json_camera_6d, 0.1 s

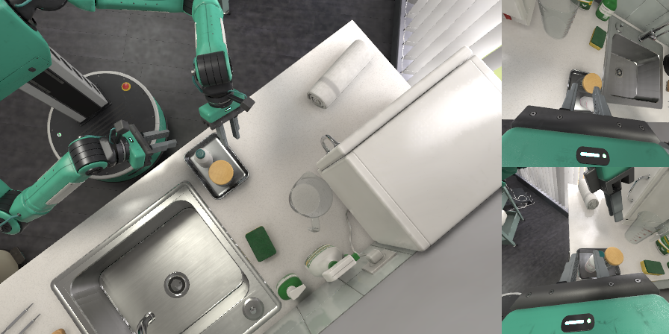R -223 -76 967, 75 -24 62, 58 69 -43, 30. L -56 -79 965, 14 70 71, -76 53 -37, 30. Camera 1162, 0 -14 -99
{"right": {"position": [-0.223, -0.076, 0.967], "rotation": [0.323, -0.680, -0.658, 0.578, 0.693, -0.432], "gripper": 0.030}, "left": {"position": [-0.056, -0.079, 0.965], "rotation": [0.635, 0.484, -0.602, -0.760, 0.531, -0.374], "gripper": 0.030}}

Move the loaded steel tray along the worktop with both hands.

{"right": {"position": [-0.223, -0.073, 0.989], "rotation": [0.323, -0.680, -0.658, 0.578, 0.693, -0.432], "gripper": 0.030}, "left": {"position": [-0.055, -0.075, 0.988], "rotation": [0.635, 0.484, -0.603, -0.760, 0.532, -0.373], "gripper": 0.030}}
